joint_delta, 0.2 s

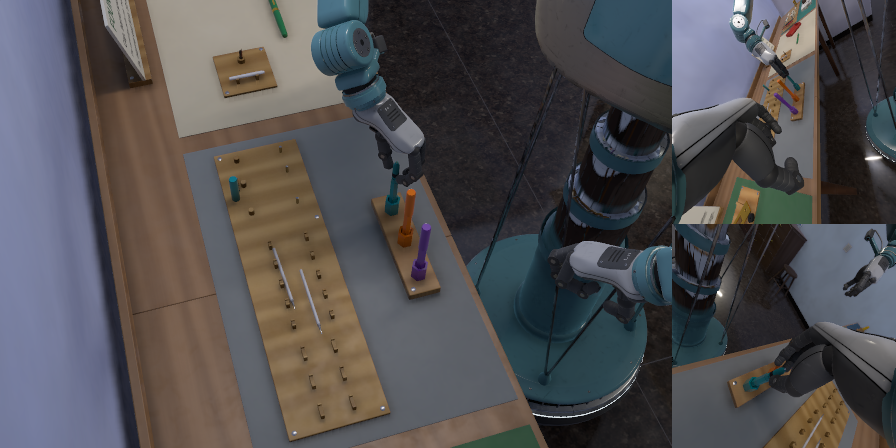R joints 34 59 -67 96 97 -47 -71, 338 -251 124, 0 -1 -100, 6 100 -1, 16, tips 15 31 124, 21 62 126, 5 63 125. L joints 79 37 -108 91 -69 37 126, 421 99 206, 0 0 -100, 0 100 0, 29, tips 16 -17 107, 16 -77 108, 6 -44 75. Torso joints 496. Base. Camera 1018 160 1097, -45 -35 -82, -62 79 0

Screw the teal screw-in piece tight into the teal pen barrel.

R563425488404533300261501t500500500i500500500m500500500 L500500500500500500499501t500501500i500500500m500500499 B500500500
